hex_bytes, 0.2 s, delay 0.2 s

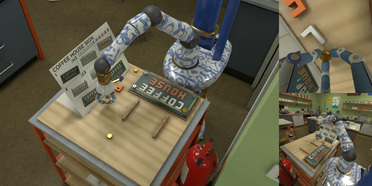R -157 1158 864, 0 100 0, 2 0 -100, 20, tips 0 -17 146, 16 10 146, -16 9 146. Base. Camera 1209, 1 79 62, 100 -1 0

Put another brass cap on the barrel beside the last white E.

9C07617AB80B81249AF7C8008207E17DA7F27E68277F27E6800800800
